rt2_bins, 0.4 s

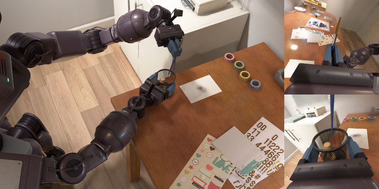R 702 435 68, 34 94 -5, 94 -34 1, 79. L 735 445 251, 63 -76 -17, -76 -64 11, 8. Camera 893 -409 1135, -19 57 -80, 94 33 1

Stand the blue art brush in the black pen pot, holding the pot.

0 128 128 128 128 128 128 55 130 125 102 128 128 128 255
